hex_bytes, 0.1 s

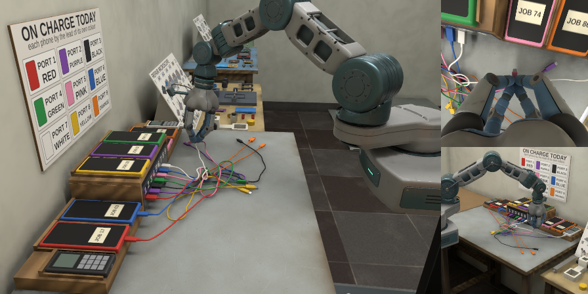R -75 462 1064, -15 98 -10, 60 17 78, 2, tips 0 -13 159, 14 0 159, 0 9 157, -8 0 158. Base. Camera 530, 0 42 91, 100 0 0

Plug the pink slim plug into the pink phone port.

8527B484080081B890FFF800800800800800800800800800800800800800800800
